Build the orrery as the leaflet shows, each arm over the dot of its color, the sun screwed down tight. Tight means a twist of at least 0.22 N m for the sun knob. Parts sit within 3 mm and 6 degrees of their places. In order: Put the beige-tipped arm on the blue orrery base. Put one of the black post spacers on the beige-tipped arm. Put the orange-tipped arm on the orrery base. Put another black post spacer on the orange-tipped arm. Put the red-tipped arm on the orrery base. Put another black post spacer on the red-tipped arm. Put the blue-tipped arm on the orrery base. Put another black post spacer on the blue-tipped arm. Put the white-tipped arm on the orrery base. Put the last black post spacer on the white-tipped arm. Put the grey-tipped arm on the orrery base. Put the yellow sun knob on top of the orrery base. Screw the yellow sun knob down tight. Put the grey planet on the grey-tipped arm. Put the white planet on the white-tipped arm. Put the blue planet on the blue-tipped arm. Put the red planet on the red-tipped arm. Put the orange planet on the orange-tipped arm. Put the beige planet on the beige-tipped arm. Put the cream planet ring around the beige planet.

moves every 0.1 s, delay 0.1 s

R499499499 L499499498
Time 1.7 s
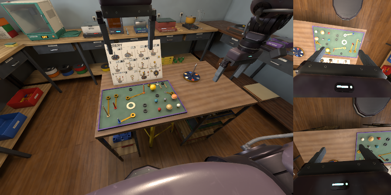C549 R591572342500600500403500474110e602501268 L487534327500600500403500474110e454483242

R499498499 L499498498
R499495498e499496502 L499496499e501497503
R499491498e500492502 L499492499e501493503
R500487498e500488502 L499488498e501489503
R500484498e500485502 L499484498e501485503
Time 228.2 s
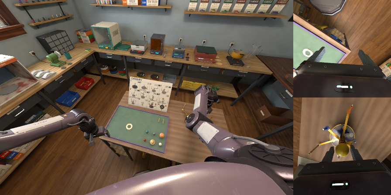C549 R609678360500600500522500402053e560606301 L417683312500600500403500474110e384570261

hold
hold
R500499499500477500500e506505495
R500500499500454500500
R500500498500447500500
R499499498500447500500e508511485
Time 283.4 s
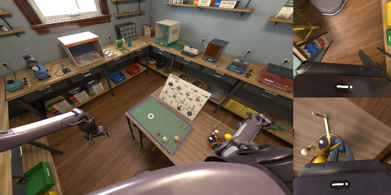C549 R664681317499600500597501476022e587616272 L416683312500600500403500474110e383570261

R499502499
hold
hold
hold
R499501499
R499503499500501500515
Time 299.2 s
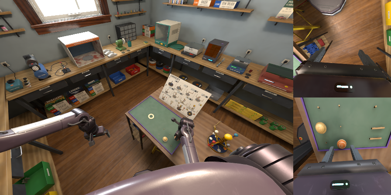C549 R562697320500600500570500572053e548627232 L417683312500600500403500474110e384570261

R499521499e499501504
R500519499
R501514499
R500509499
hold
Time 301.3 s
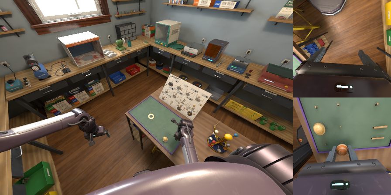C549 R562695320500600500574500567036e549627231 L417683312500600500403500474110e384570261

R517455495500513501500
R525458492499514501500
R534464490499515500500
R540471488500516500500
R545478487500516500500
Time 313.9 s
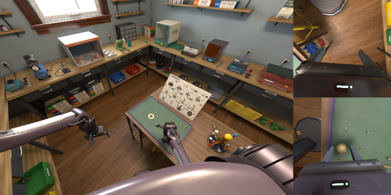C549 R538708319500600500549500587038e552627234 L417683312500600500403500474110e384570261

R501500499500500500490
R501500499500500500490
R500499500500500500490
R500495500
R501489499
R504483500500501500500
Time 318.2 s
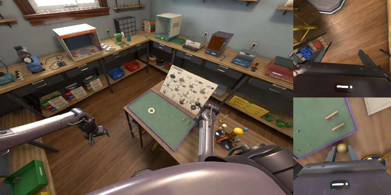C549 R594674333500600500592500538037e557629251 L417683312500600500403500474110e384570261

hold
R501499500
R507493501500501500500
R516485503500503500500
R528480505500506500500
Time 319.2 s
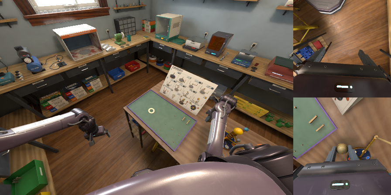C549 R618660338499600500598501522037e572624267 L417683312500600500403500474110e384570261

R546479510500510499500
R547480510501510499500
R545484510501508500500
R541489508500507500500
R529498506500505499500
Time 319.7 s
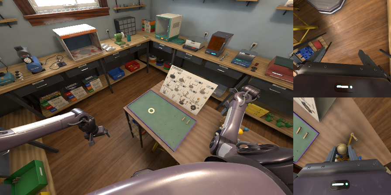C549 R644651344499600500600501505037e586612281 L417683312500600500403500474110e383570261

R516505503
R507505501
R502502499
hold
hold
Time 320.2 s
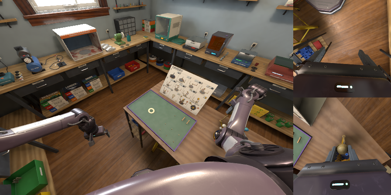C549 R651652346500600500600500501037e588610283 L416683312500600500403500474110e383570261

hold
hold
hold
R497498498
hold
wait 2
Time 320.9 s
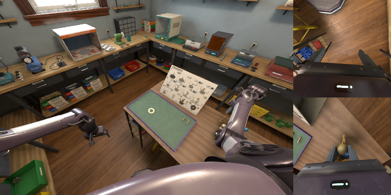C549 R650652346500600500600500501037e588610282 L416683312500600500403500474110e383570261

hold
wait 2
R503501501
R507503503
R507503502
R504503501
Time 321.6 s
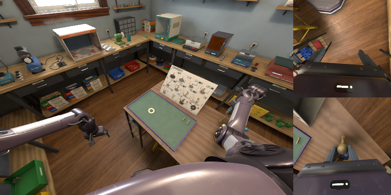C549 R653654347500600499600500501037e589608284 L416683312500600500403500474110e383570261

R501502500
hold
hold
R499502499
R499505499
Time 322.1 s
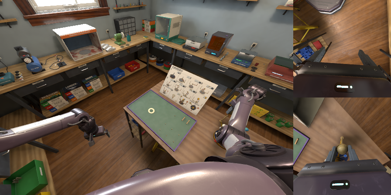C549 R653655347500600500600500501037e589608285 L417683312500600500403500474110e383570261

R499505499
R499504499
R499502498
hold
hold
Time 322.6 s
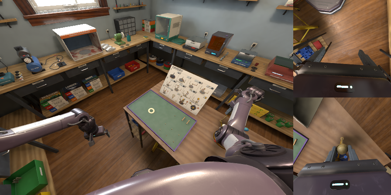C549 R653657347500600500600500501037e589608285 L416683312500600500403500474110e383570261

hold
R499501499
R499503499500500500514
R499502499500500500513
hold
hold
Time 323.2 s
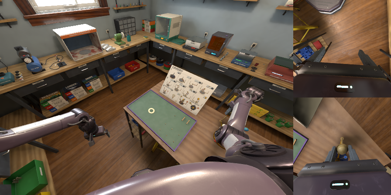C549 R653659347500600499600500501051e589608285 L417683312500600500403500474110e384570261

R500497499
R499486499
R497475499501500500524
R488467500501497500500
R477466503500494500500
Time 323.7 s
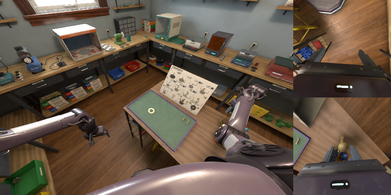C549 R650648348500600500600500504050e589608284 L416683312500600500403500474110e383570261

R462477506499492500500
R451490508500491500500
R446501509500490500500e476517494
R446506509500490501500
R447508508500489501500
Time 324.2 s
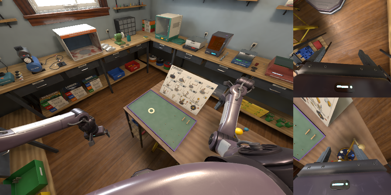C549 R623645353500600500597500522074e579616280 L417683312500600500403500474110e384570261

R448509508500489500500
R448510509500489500500
R448510509500488501500
R447509509500488501500
R447509509500488501500
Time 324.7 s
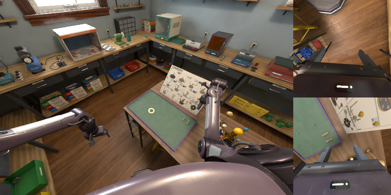C549 R597650358500600500591500542074e569621277 L417683312500600500403500474110e384570261

R448510509500488500500
R449510509500488500500
R448510509500488501500
R448509509501488501500
R448509509501488500500
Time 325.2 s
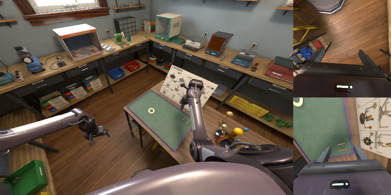C549 R569656364500600500579500562074e560623277 L417683312500600500403500474110e384570261

R449510509500488500500
R449510509500488501500
R448510509500489501500
R449509509501489500500
R449510509501490500500
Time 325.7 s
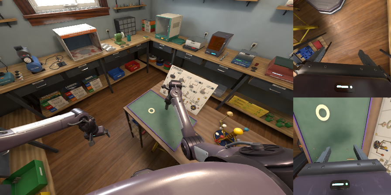C549 R540662370500600500563500578074e551621281 L417683312500600500403500474110e384570261

R449512509500490501500
R451514508500491501500
R455516507501492500500
R461518506501494500500
R474518504500496501500
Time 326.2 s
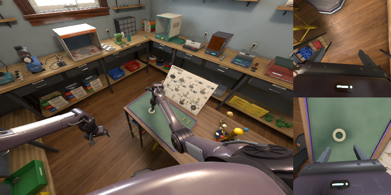C549 R514671375501600500550500587074e540616288 L417683312500600500403500474110e384570261

R487515502
R496508500
R500502499
R501500499
hold
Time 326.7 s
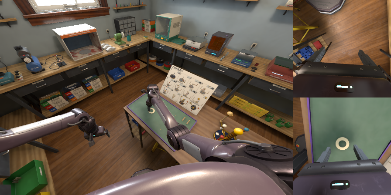C549 R510676375500600500549501587074e537614289 L417683312500600500403500474110e384570261

hold
hold
hold
R502499499
R503499499
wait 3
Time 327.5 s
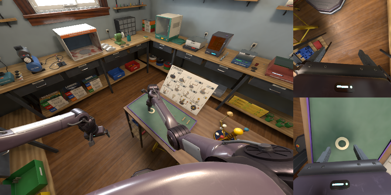C549 R511676375500600499549501587074e537614289 L417683312500600500403500474110e384570261

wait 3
R503510498
R503520497
R502523497e501498503 L501499499
R501521499
R502516499
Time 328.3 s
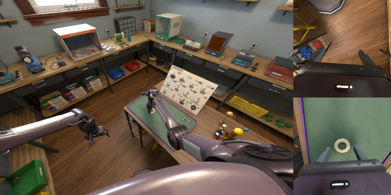C549 R511685375500600499549501587074e537614289 L417683312500600500403500474110e384570261

R501510499
R501505498501500500500
hold
hold
R501500499500500500460
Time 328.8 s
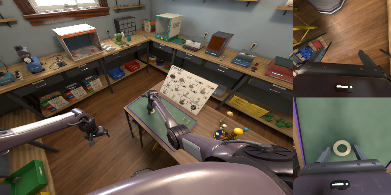C549 R511688375500600500549500587074e537614290 L417683312500600500403500474110e384570261

R501500499500500500460
R501499499500500500460
hold
R501500499500500500460
R501500499500500500490
R501498498500500500490
R501489498500500500490
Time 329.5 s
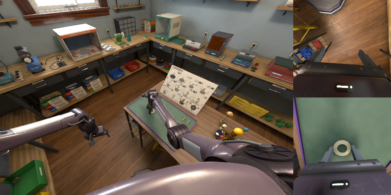C549 R511688375500600500549500587057e537614290 L417683312500600500403500474110e384570261

R504479499500501501500
R519475495500504500500
R536477490500507500500
R545481487500508500500
R548483486499509500500
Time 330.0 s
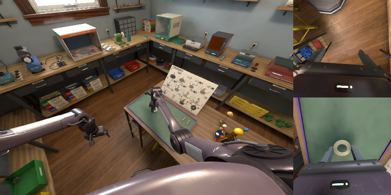C549 R522678372500600501555500584057e544620282 L417683312500600500403500474110e384570261

R549485486499510500500
R549486487500511500500
R548486487500511500500
R549486486499511499500
R549486486499512499500
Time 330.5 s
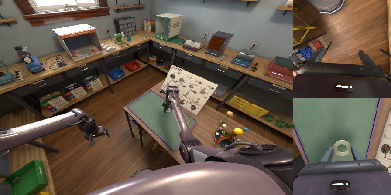C549 R548669365499600500570500571057e554624274 L417683312500600500403500474110e384570261

R549486486500512500500
R548486487500512500500
R548486487499512500500
R548486486500512500500
R548487486500512499500e511499498
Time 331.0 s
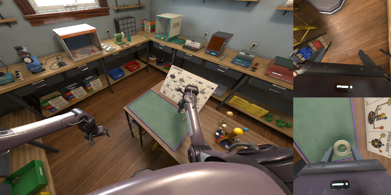C549 R574662358499600500585501553057e562625270 L417683312500600500403500474110e384570261

R548486486500512499500
R548486486500512500500
R548486487500511500500
R548486487499511500500
R547486486499511500500
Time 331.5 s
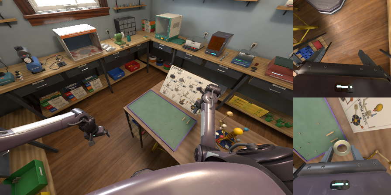C549 R601655351499600500594500533057e569623271 L417683312500600500403500474110e384570261

R547486486500511499500
R547486486500511499500
R548486486500511500500
R548487487500510500500
R548489487500509499500
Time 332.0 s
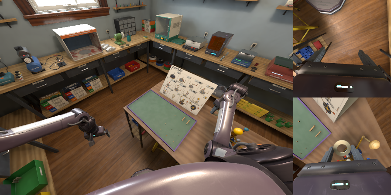C549 R628647344499600500599501512057e580619274 L417683312500600500403500474110e384570261

R545494487500507499500
R539499488500506499500
R526505491
R514508495
R505506497
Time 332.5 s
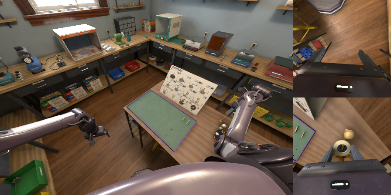C549 R647648339499600500600501501057e586614277 L416683312500600500403500474110e383570261

R501501498
hold
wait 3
R499499499
R498499499
hold
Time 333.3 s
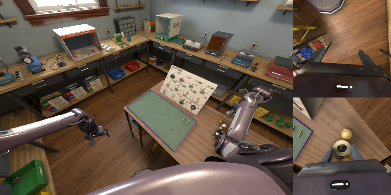C549 R648649338500600500600500502057e586614276 L417683312500600500403500474110e383570261

hold
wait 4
R503500507
R508501515
R510502518
R510504516
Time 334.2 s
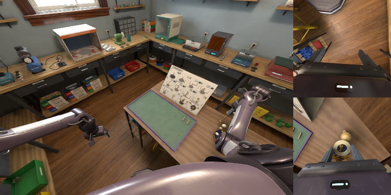C549 R651649343500600499600500502057e589610282 L417683312500600500403500474110e384570261

R506506510501500500500
R502508504
R499509500
R499508499
R499508499
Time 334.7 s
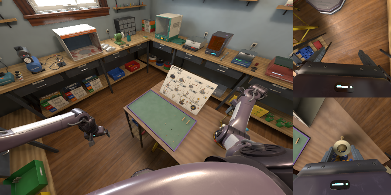C549 R653654347500600500600500502057e589608284 L417683312500600500403500474110e383570261

R499507499
hold
hold
hold
R500501499
R500501499500500500515
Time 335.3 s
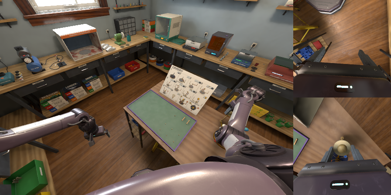C549 R653656347500600500600500501057e589608285 L417683312500600500403500474110e384570261

R499501499500500500512
hold
hold
hold
hold
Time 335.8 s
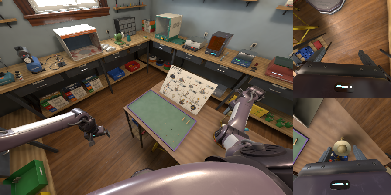C549 R653657347499600500600501501069e589608285 L417683312500600500403500474110e383570261

R499496498
R499488498
R500478500
R502468507
R504462515
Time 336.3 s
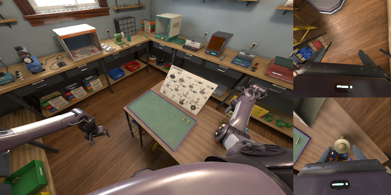C549 R654648349500600500600500502069e591606286 L417683312500600500403500474110e383570261

R506463521
R506468521
R504476516
R502483510
R501491504
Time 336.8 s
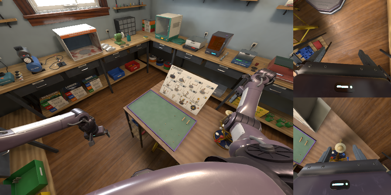C549 R657634359499600500600501501069e596594294 L417683312500600500403500474110e383570261

R500496500
hold
hold
hold
R489496498501499500500
R477493497503497499500
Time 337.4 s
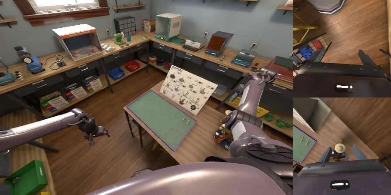C549 R655632359499600500600501502069e595595294 L416683312500600500403500474110e383570261

R464495496505494499500
R455498494507493499500
R451501493508492499500e467536482
R450502493509491499500
R449503494508491500500
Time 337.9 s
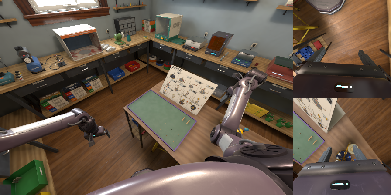C549 R629632357501599516598496517069e580613284 L417683312500600500403500474110e384570261

R448504495507491501500
R448506495507490502500
R449508494506491503500
R454512494502492503500
R461515495499493504500
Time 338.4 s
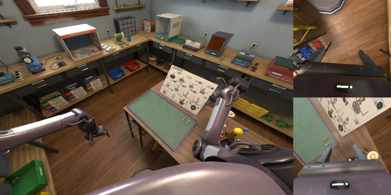C549 R605636354495597525595497532069e563623274 L417683312500600500403500474110e384570261

R474515497
R487513498499498502500
R495508499
R499503499
R500500499
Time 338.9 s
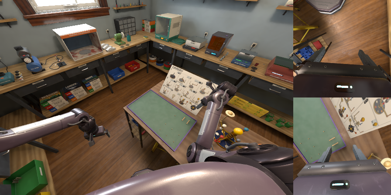C549 R597642354491597523593500536069e558625272 L417683312500600500403500474110e384570261

hold
hold
hold
hold
hold
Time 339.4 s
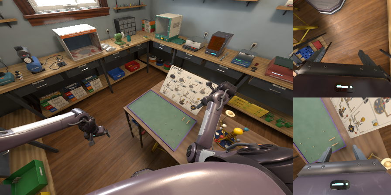C549 R597642354491597523593500536069e558625272 L417683312500600500403500474110e384570261

hold
hold
hold
hold
hold
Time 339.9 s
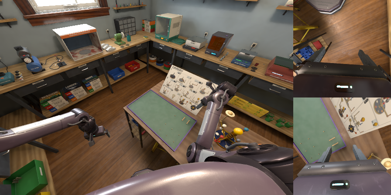C549 R597642354491597523593500536069e558625272 L417683312500600500403500474110e384570261

done
